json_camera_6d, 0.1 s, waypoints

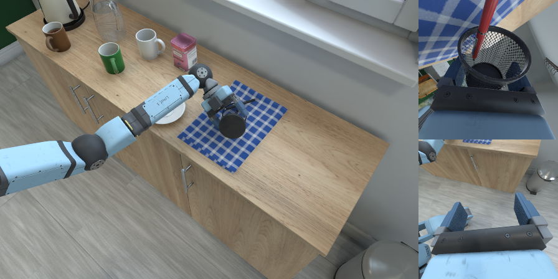R -111 356 394, 25 -33 91, 96 20 -19, 94. L 75 -59 947, 59 80 3, 74 -53 -41, 79. Camera 1557, -2 -57 -82
{"right": {"position": [-0.111, 0.356, 0.394], "rotation": [0.121, -0.921, -0.369, 0.961, 0.202, -0.189], "gripper": 0.094}, "left": {"position": [0.075, -0.059, 0.947], "rotation": [0.312, -0.267, 0.912, 0.741, -0.532, -0.410], "gripper": 0.079}}

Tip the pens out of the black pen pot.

{"right": {"position": [-0.111, 0.356, 0.394], "rotation": [0.121, -0.921, -0.370, 0.961, 0.202, -0.189], "gripper": 0.094}, "left": {"position": [0.070, -0.032, 0.928], "rotation": [0.342, -0.307, 0.888, 0.723, -0.518, -0.457], "gripper": 0.071}}
